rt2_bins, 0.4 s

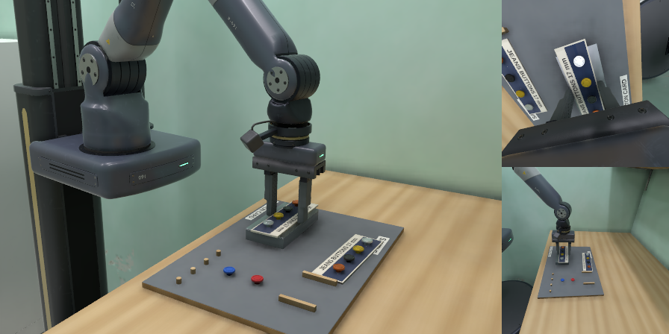R 517 -12 43, 0 1 -100, -99 -12 0, 47. Camera 934 -668 355, -58 76 -29, 80 61 2

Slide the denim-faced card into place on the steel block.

0 128 128 128 128 128 128 153
